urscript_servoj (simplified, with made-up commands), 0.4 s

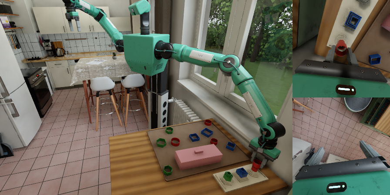R joints 5 128 23 103 -45 104 -154, 397 -419 709, 0 0 -100, 0 100 0, 110. L joints 11 87 -70 46 -43 50 -81, 218 910 93, 0 0 -100, -35 -94 1, 35. Torso joints 854. Base. Camera 996 850 757, -66 -60 -45, -66 75 -2
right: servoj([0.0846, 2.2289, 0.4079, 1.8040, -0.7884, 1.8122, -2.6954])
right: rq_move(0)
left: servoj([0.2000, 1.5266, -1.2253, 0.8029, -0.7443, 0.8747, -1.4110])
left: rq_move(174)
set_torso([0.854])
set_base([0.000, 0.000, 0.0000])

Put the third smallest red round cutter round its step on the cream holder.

left: servoj([0.2007, 1.4496, -1.2192, 0.7171, -0.7511, 0.8748, -1.4363])
left: rq_move(188)
set_base([0.000, 0.000, 0.0003])
